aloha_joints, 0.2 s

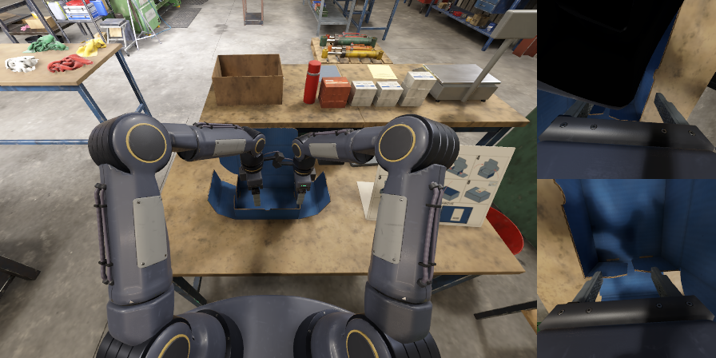R joints -9 50 4 85 -28 53 -60, 532 -114 89, 0 0 -100, 100 1 0, 82. L joints -14 50 9 83 -27 59 -45, 510 45 119, -4 -3 -100, -99 -14 4, 97. Torso joints 528. Base. Head 0 50. Camera 49 0 738, 64 0 -77, 0 -100 0
[-0.245, 0.867, 0.150, 1.456, -0.472, 1.030, -0.781, 0.89, -0.153, 0.864, 0.065, 1.484, -0.496, 0.925, -1.052, 0.75, 0.528, 0.000, 0.000, 0.000, -0.002, 0.873]

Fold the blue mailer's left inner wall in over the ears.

[-0.197, 0.787, 0.108, 1.497, -0.382, 0.985, -0.601, 0.80, -0.149, 0.880, 0.061, 1.483, -0.499, 0.916, -1.051, 0.75, 0.528, 0.000, 0.000, 0.000, -0.002, 0.873]
